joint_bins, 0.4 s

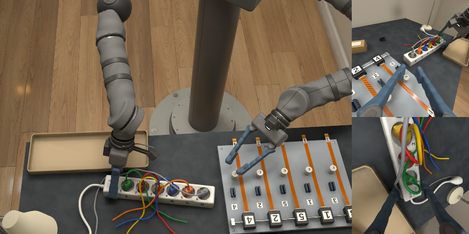R joints 73 -10 -89 36 -139 73 -84, 718 85 32, 38 6 -92, 82 44 36, 59. L joints -13 80 -24 126 1 -30 -97, 492 351 85, 82 -24 -51, -29 -96 -3, 29. Camera 1077 498 1248, -45 -28 -85, -55 83 3

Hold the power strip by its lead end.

129 129 133 112 136 121 111 103 128 128 128 128 128 128 128 59
